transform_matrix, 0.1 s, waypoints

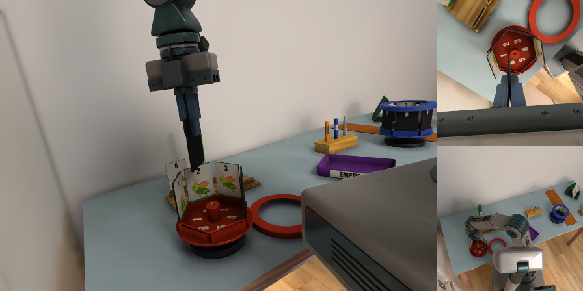R 318 335 228, 0 -1 -100, -50 -86 1, 3. Camera -104 379 311, 94 -20 -27, -24 -96 -12
matrix: 0.864 -0.504 -0.002 0.318 -0.504 -0.864 -0.006 0.335 0.002 0.006 -1.000 0.228; gripper: 0.003

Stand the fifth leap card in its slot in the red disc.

matrix: 0.622 -0.783 -0.004 0.290 -0.783 -0.622 -0.005 0.325 0.002 0.006 -1.000 0.215; gripper: 0.000
